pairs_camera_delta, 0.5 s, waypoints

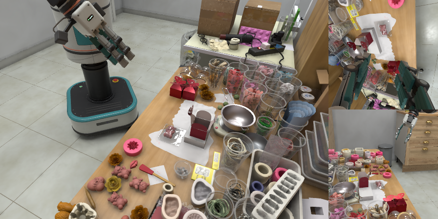R -130 -157 590, 54 56 63, -59 -28 76, 56. Camera 1094, 3 -75 -66

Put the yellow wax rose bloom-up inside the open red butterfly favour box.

position x=-11 y=+100 z=-29 rotation rx=-20.6 ry=-25.1 rz=-4.2
